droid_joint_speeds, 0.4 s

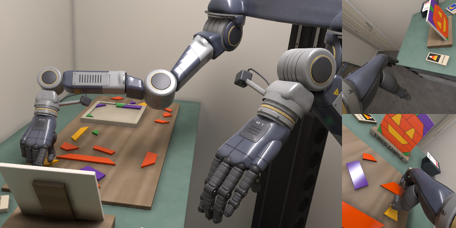R joints -4 63 57 42 -12 -84 -85, 654 -246 33, 0 0 -100, 62 78 0, 23, tips 17 20 107, 17 73 108, 6 44 74, -10 41 66, -21 39 59. L joints 52 55 -49 105 40 -98 20, 517 278 198, 0 0 -100, -100 0 0, 96, tips 15 12 123, 21 -106 124, 4 -106 125, -13 -107 122, -28 -104 102. Torso joints 621. Base. Camera 911 596 517, -58 -73 -35, -80 60 7

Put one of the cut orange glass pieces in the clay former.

[-0.02, -0.03, 0.01, 0.01, 0.01, 0.02, 0.00, 0.76, 0.000, 0.000, 0.000, 0.000, 0.000, 0.000, 0.000, 0.000, 0.000, 0.000, 0.000, 0.000, 0.000, 0.000, 0.000, 0.00, 0.00, 0.00, 0.00, 0.00, 0.00, 0.00, 0.00, 0.000, 0.000, 0.000, 0.000, 0.000, 0.000, 0.000, 0.000, 0.000, 0.000, 0.000, 0.000, 0.000, 0.000, 0.000, 0.000, 0.000, 0.000, 0.000]
